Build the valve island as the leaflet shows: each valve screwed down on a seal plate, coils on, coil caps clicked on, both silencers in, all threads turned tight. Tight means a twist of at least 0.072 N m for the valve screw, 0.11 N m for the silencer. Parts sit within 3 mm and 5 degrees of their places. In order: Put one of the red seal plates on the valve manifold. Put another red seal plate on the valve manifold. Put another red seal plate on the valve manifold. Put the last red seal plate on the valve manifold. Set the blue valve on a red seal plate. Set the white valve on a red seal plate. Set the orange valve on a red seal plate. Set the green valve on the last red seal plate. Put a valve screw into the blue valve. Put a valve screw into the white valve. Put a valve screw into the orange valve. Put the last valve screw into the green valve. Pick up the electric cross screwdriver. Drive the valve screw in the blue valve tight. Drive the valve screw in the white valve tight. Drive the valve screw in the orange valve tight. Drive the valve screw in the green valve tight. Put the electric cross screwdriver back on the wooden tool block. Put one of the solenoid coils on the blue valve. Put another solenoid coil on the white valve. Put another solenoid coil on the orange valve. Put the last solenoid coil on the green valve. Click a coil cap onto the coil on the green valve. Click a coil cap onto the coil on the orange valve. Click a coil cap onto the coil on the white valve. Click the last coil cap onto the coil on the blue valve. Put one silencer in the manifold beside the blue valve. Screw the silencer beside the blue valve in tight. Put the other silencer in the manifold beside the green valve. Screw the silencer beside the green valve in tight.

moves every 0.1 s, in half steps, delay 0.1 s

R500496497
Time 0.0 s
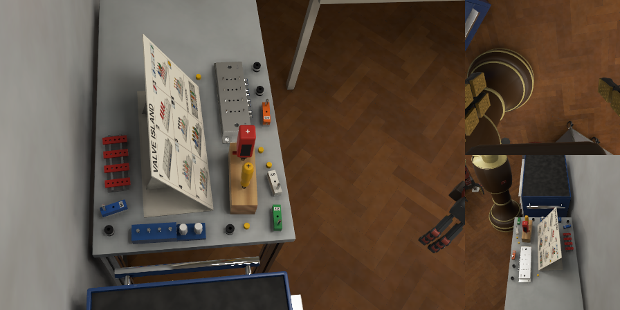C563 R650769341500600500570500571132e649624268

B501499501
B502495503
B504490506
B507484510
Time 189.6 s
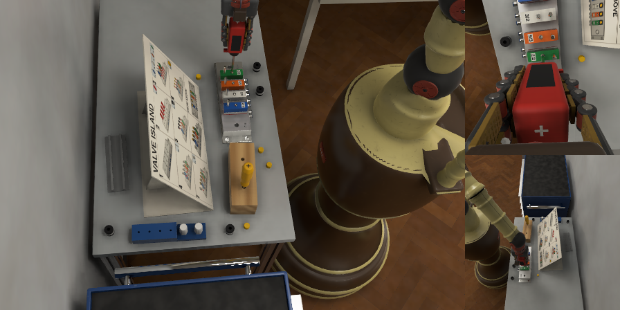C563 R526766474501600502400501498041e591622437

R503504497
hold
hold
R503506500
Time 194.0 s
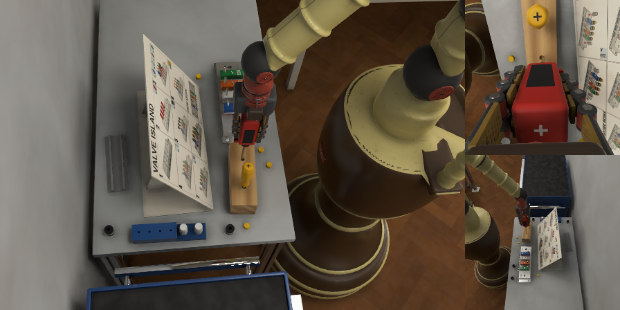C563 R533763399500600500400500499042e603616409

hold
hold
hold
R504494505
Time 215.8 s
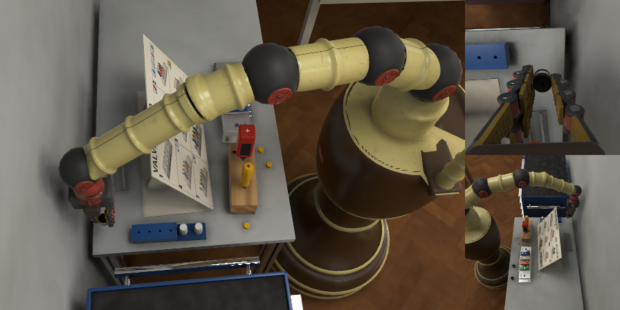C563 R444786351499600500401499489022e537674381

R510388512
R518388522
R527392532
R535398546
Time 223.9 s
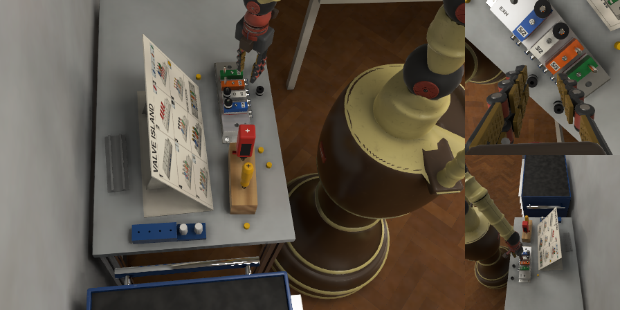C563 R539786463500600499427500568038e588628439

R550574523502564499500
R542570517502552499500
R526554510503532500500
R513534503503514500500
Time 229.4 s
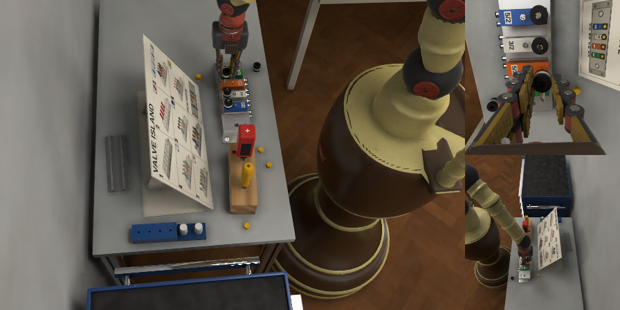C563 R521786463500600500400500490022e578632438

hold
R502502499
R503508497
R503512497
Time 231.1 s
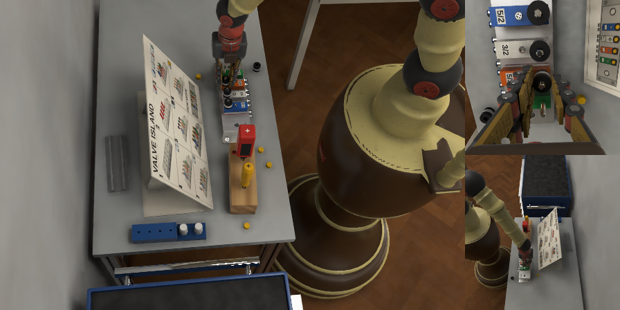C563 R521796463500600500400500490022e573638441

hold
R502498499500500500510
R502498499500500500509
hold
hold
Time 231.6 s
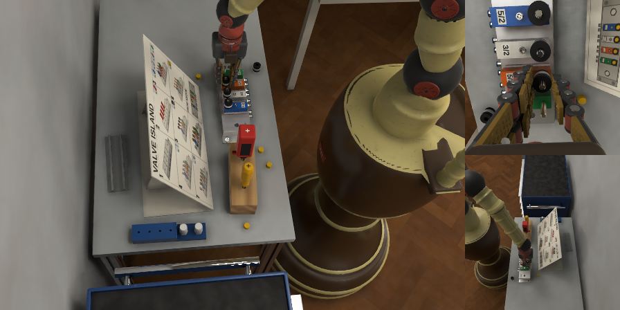C563 R521796463500600500400500490022e573638441

hold
hold
hold
R503496497
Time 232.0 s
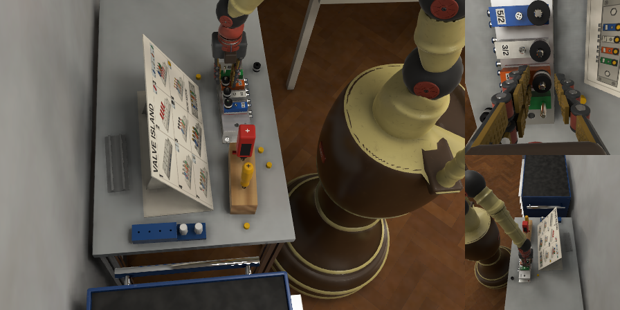C563 R521796463500600500400500490031e573639441

hold
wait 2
R502476499
R503450500500502500500
R508416504500508500500
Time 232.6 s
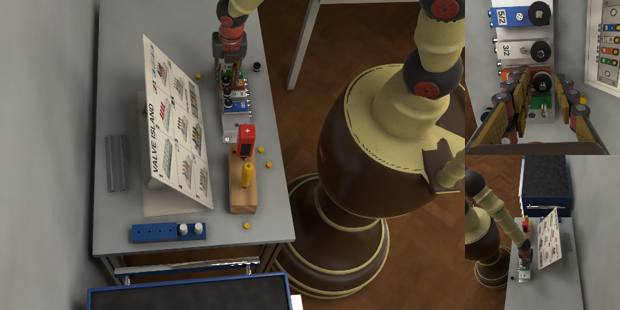C563 R521793463500600500400500491031e575636439

R519400513500518500507
R536418535500542500500
R554460554499566498500
R562508566499578498500
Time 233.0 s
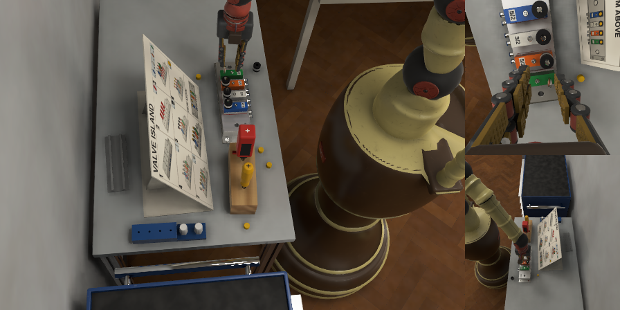C563 R526777468499600500401499513031e587627439

R563544567500580500500
R565570566502580499500
R564580562502578499500
R559584555502570499500
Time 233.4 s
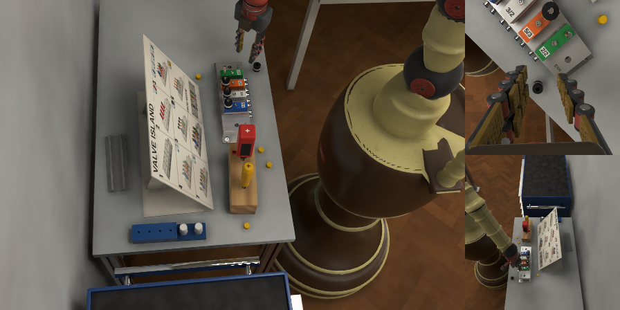C563 R539787483500600499425500566038e587633450

R550582545502556499500
R531564529502536499500
R515544511503516500500
R506520501503506500500
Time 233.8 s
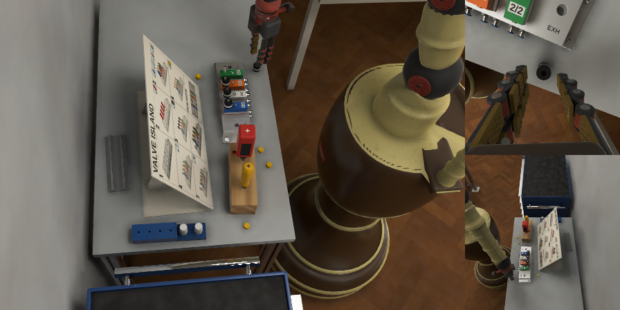C563 R547803491500600499452501588038e583641459

hold
hold
R502520499
R500542500
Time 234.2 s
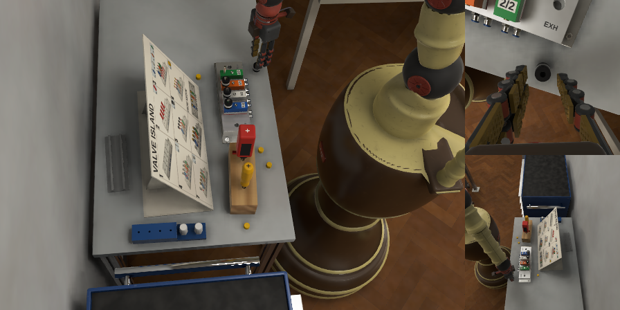C563 R548805491500600500453500589038e582643460

R500544500
R500526500
R503510497
hold
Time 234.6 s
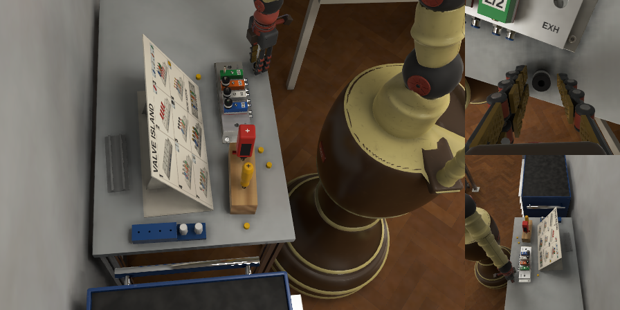C563 R547814491500600500453501588038e579648463

hold
R502496499501500502482
R502498499
hold
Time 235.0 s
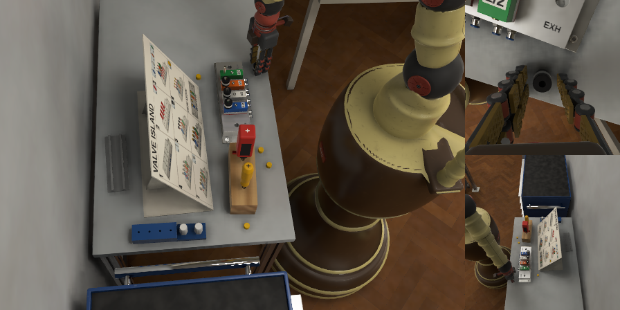C563 R547814491500600500453500588038e579648463

hold
hold
hold
hold
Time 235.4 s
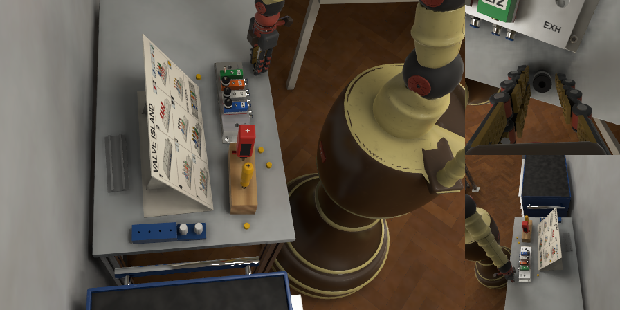C563 R547814491500600500453500588027e579648463

hold
hold
R502496499500500500496
hold
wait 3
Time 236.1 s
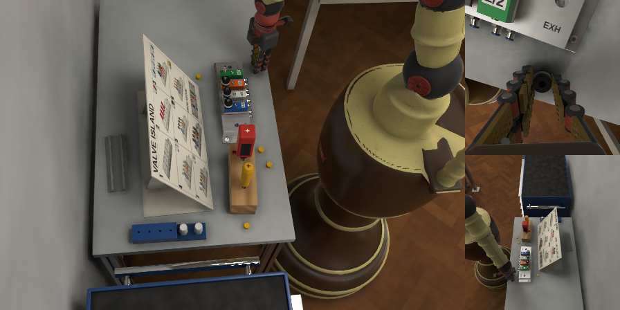C563 R547814491500600500453500588023e579648463

hold
R500478497500496500492
R494456492500488500500
R474432480500466500500
R454422466500442500504
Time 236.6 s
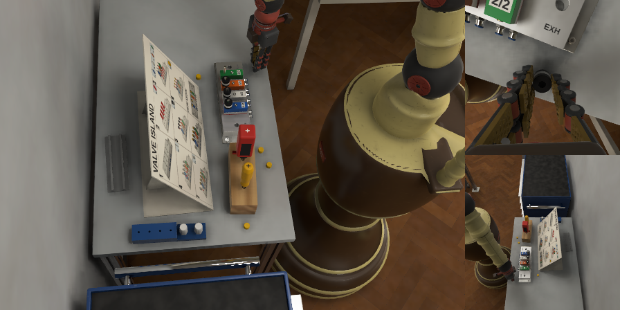C563 R546808490500600500447500585022e581643459

R440420459502426499500
R438428456499420498500
R436436457499420498500
R437442458497422500500
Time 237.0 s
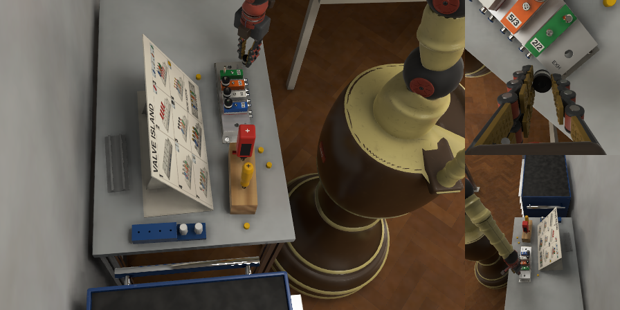C563 R533792482500600501411500546022e581635448

R441452460498426501500
R448464465498434501500
R467490475500454500500
R484508487498476501500
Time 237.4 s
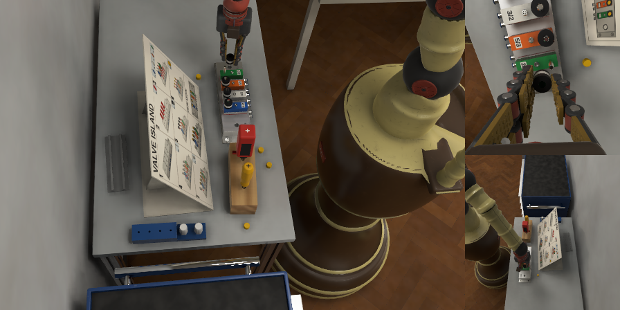C563 R522784475500600501400500500022e580633443

R496512495
hold
hold
hold
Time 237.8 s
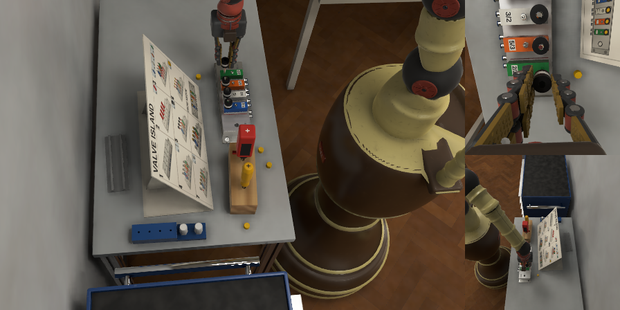C563 R520786473500600500401500490022e578634443

hold
hold
R502502499
R502506499
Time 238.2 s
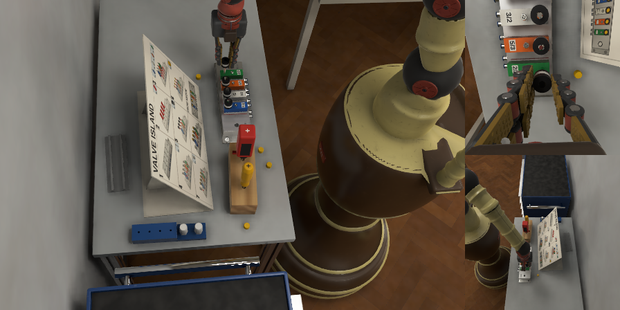C563 R520786473500600500401500490022e577635443

R502510499
R502512499
hold
R503500497
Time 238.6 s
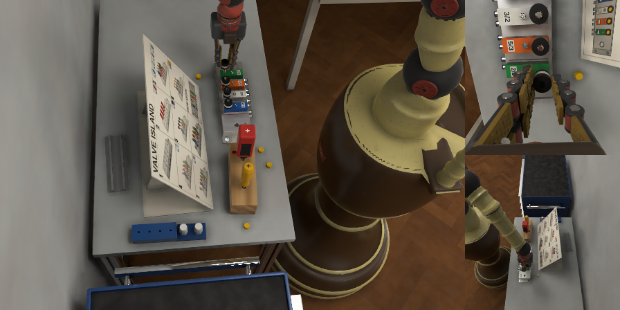C563 R520789473500600500400500490022e576636444

hold
hold
hold
R502518499
R502536499
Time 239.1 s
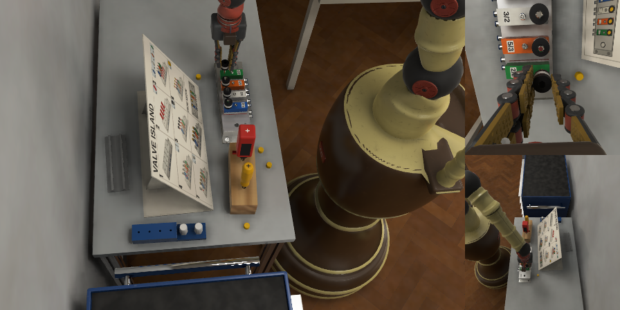C563 R520789473500600500400500490022e576636444

R502534499
R502516499
R503504497
hold
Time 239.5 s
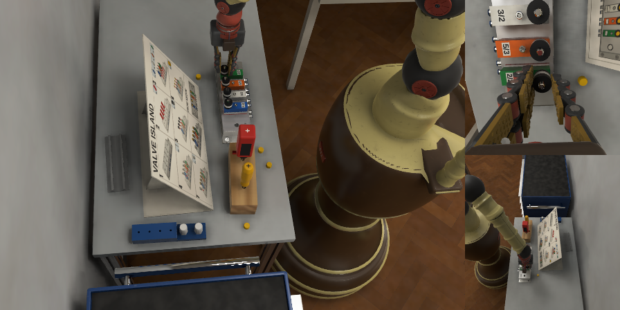C563 R520796473500600500400500490022e573640446

hold
hold
R502498499500500500510
R502498499500500500509
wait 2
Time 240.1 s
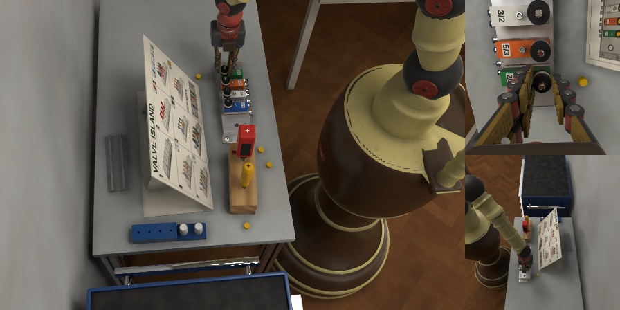C563 R520796473500600500400500490022e572640446

hold
hold
hold
hold
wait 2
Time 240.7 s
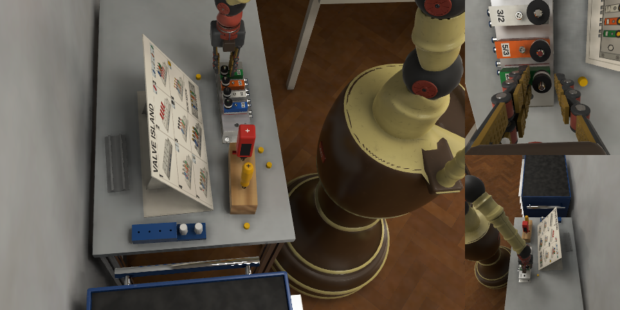C563 R520796473500600500400500490031e572640446

R502478499
R502456499
R497428500
R487418503502502499500
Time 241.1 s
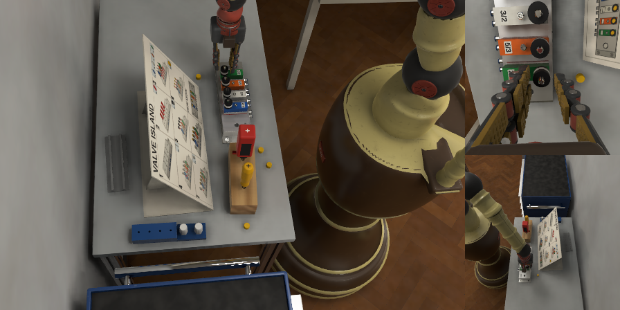C563 R520789473500600500400500490031e576636444

R462454513502508499500
R438508522500514500500
R432558525499514498500
R438578522500510500500
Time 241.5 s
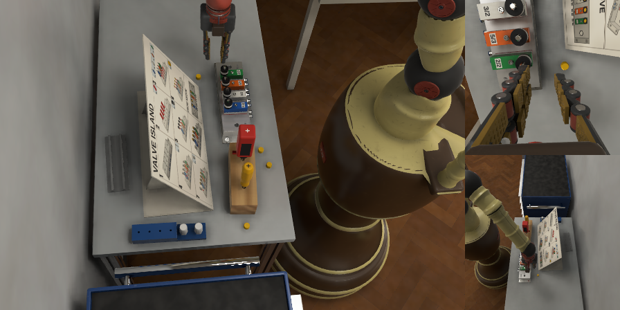C563 R508788478501600500400501498031e570640446

R456584516501508502500
R469576510503508503500
R483556504
R493536501
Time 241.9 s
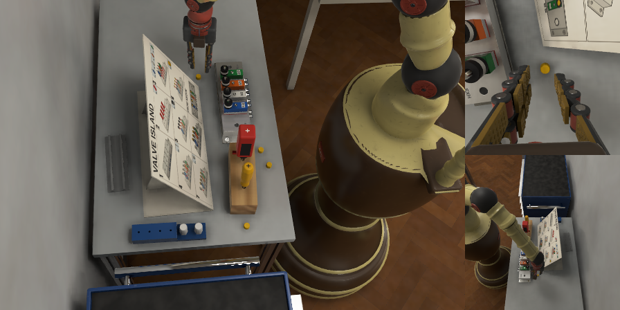C563 R500804480501600501400501503031e560653450

R500516500
hold
hold
hold
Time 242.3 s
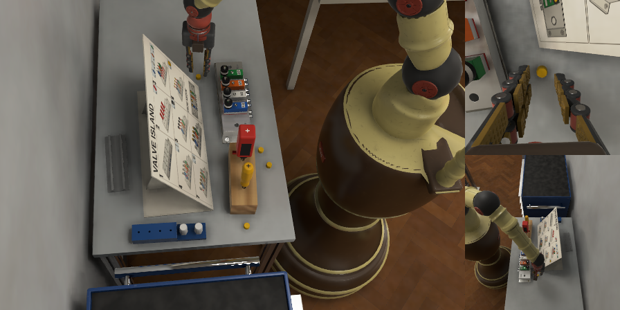C563 R500807481500600501400500503031e559655451

R500522497498500501500
R500546497
R503546497
R502526499
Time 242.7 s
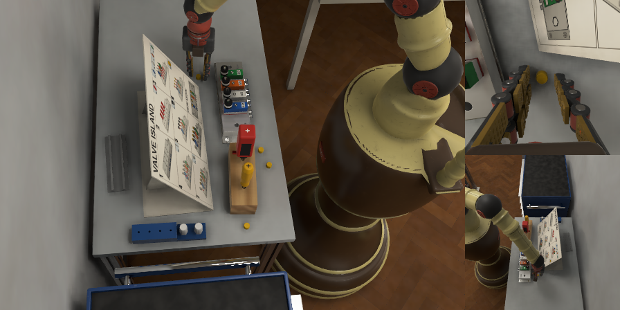C563 R500814480500600500400500503031e556660452

R503508497
R505500496500500500500
R503496497
R502496499500500500481
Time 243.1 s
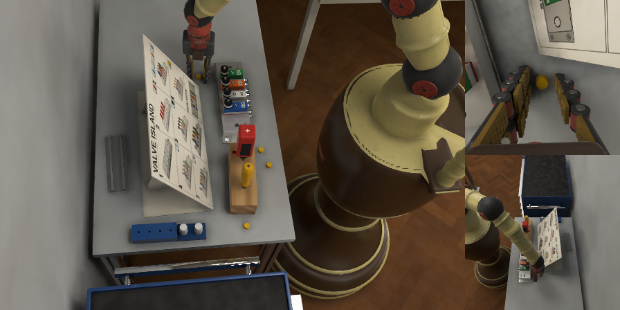C563 R500816480500600500400500503031e555661453

hold
hold
hold
hold
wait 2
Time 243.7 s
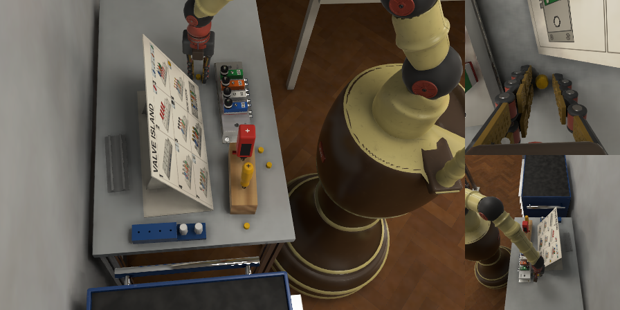C563 R500816480500600500400500503023e555661453

hold
hold
R502498499500500500496
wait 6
R504478499500500500490
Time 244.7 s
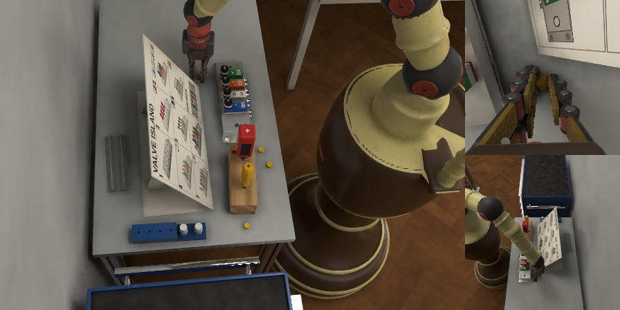C563 R500816480500600500400500503015e555661453

R507456496
R521428491501496502500
R540410483500494500500
R553402480500492500500
